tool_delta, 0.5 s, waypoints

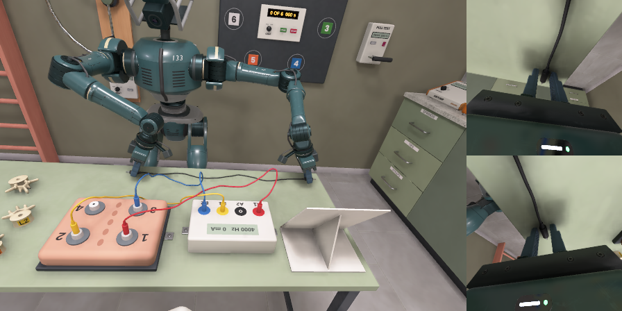R -312 549 715, -38 93 -2, 5 0 -100, 23. L 340 549 746, 38 93 2, -5 -1 100, 23. Base. Camera 564, 5 53 84, 100 -9 0

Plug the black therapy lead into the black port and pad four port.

R501500503500500500477 L502500505499500501477 B500500500
